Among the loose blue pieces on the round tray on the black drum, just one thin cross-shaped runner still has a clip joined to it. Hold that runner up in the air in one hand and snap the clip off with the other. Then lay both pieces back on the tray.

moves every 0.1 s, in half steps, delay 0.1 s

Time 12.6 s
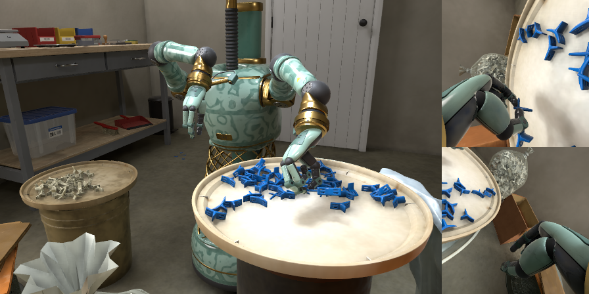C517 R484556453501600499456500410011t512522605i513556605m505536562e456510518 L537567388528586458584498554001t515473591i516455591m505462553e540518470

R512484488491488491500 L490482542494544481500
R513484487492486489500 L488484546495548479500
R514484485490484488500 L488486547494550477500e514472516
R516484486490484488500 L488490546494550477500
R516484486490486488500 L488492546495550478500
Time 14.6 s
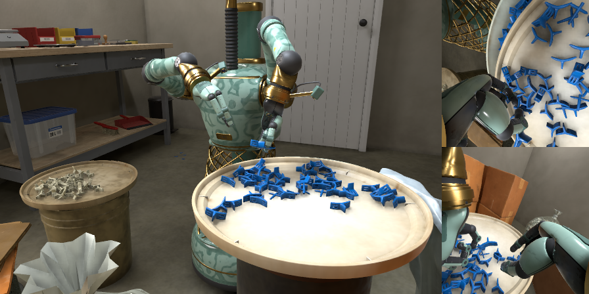C517 R504546434548585480506474404011t512522605i513556605m505536562e451525511 L523561431467568435509433426001t514473591i517455591m505462553e534495494

R513514497495492493500 L493506523497528487500
R509510500496496496500 L496504518497520492500
R504506502
hold
R500500504
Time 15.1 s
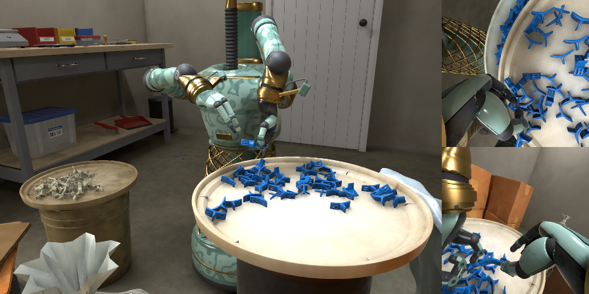C517 R507549433554582480511469405011t512522605i513556605m505536562e452530510 L522563437459570441485431429001t514473591i516455591m505462553e532494497

L498500504500502500500
hold
L499498502500500500500
hold
hold
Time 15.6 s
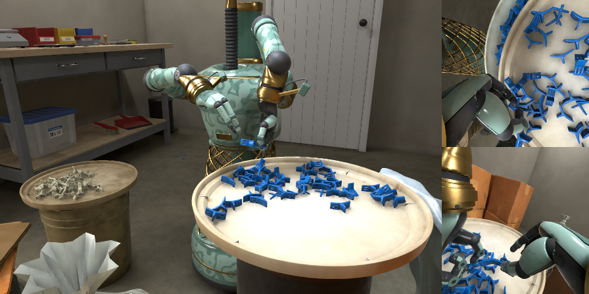C517 R507549433554582480511469405011t512522605i513556605m505536562e452530510 L521562437459570442484432429001t514473591i516455591m505462553e532494497

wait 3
L499500502
hold
hold
R506510505496498500500
R514522507491496500500
R516526504493498501500
R514522498
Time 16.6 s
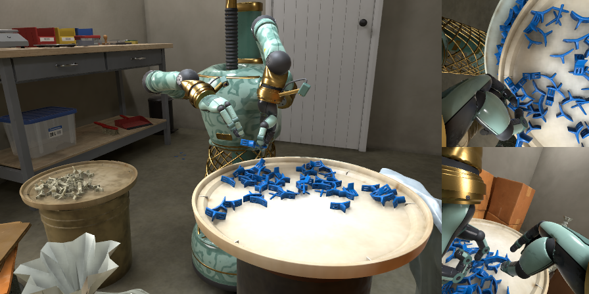C517 R509552433554581477512466407011t512522605i513556605m505536562e451531510 L521563436459570442484432429001t514473591i516455591m505462553e532494497

R512518499
R506512501 Li500504499
R505508503 L499500502
hold
R501502503
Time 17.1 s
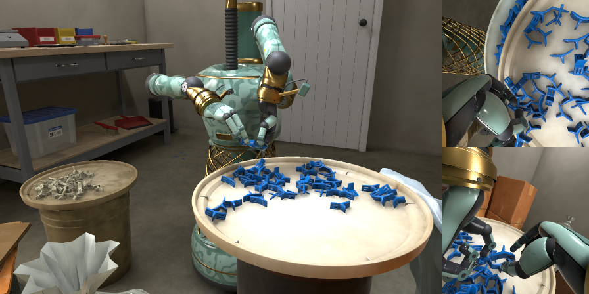C517 R512556432553581477512466407011t512522605i513556605m505536562e453533509 L521563436459570442484432429001t514472591i516455592m505462553e532495497

hold
R500500504
hold
R500498504497500501500t501506500i500496500
R502496505487494503500i500495500
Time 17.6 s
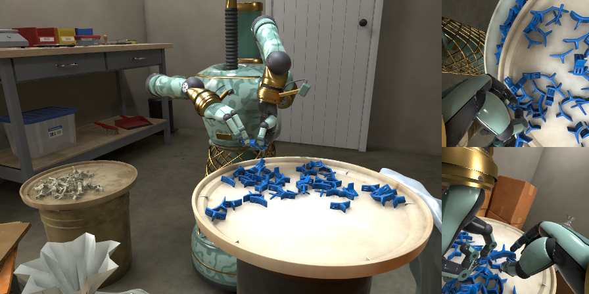C517 R512556432553581477512465407011t512522605i513556605m505536562e453533508 L521563436459570442484432429001t514472591i516455592m505462553e532495496

R502496505479490505500t500506500i500495500
R501496507485494504500t500506500i500494500
Rt500505500i501495500
Rt500506500i501494500
Rt500506500i501494500
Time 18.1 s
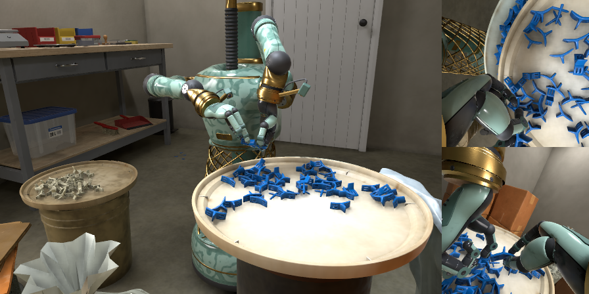C517 R512555432552580471517456412000t513531605i514548606m505536562e452533509 L521563436459570442484432429001t514472591i516454592m505462553e532495496

Rt500504499
Rt501505498i501495498m500500499
Rt501508496i501491496m500500497
hold
Rt500510497i501491497m500500497
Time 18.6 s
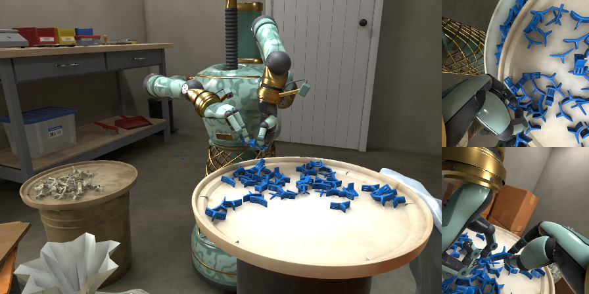C517 R512555432552580471517457412000t513533605i514545605m505536560e452533509 L521563436459570442485432429001t514472591i516454592m505462553e532495496

R500500504m500500497
Rt501510497
R497500505498504499500
R496502509497510496500m500500497
R492506512496514494500
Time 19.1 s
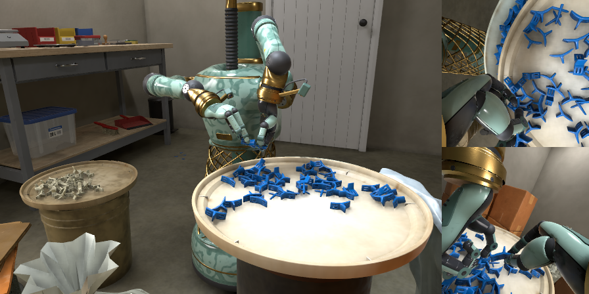C517 R512555432552579469515456412000t513534605i514545606m505536557e451533509 L521563436459570442484432429001t514472591i516454592m505462553e532495496

R493504514497514492500e484502505
R495504515497512492500m500501498e485512504
R493504514496512491500e483522503
R492502512496510494500e485522504
R492498507497508496500e493514501
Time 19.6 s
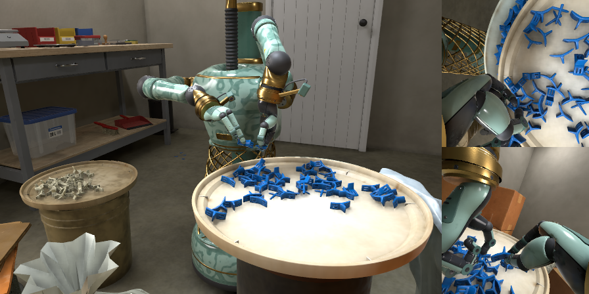C517 R510556434554574460501452412000t513534605i514545606m505537553e447535511 L521563436459570442484432429001t514472590i516454592m505462553e532495496

hold
R498500504
hold
hold
R495498502501500498500 L504502502503490504500
R488494501504502497500 L507502499506480505500
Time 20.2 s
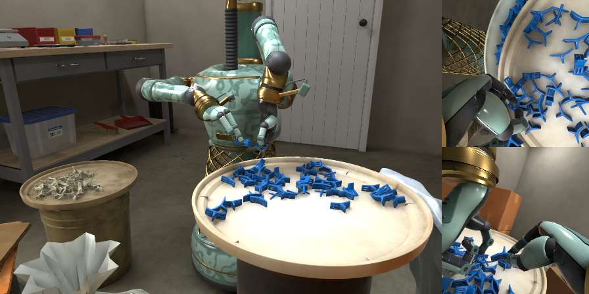C517 R509556435553574458498452412000t513534605i514545606m505538553e445536511 L521563436459570441485432428001t514472590i516454592m505462553e532495497

R482492496506506496500 L510502494509470509500
R479492492507508495500 L510502489512462512500
R480496490508510493500 L511502483513454515500
R483498489511510492500 L512502477513450518500
R486500488511510492500 L511502474513448518500
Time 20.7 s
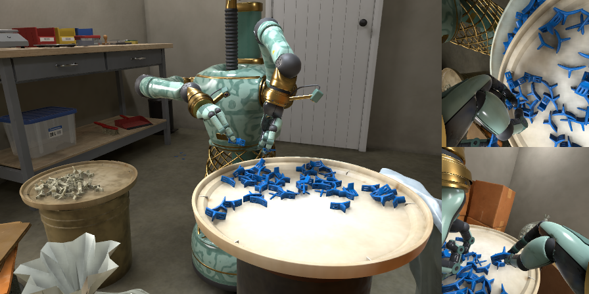C517 R505554432555574460490458410000t513534605i514545606m505538553e445534511 L525564432473573437519440422001t514472590i516454592m505462553e533496493

R488502488511510492500 L512502472514448516500
R489506486513512493500 L512500472516448517500
R491508487513512493500 L511500470515448519500
R493510487511512492500 L512502468513448518500
R493512487511510492500 L510502467513446518500
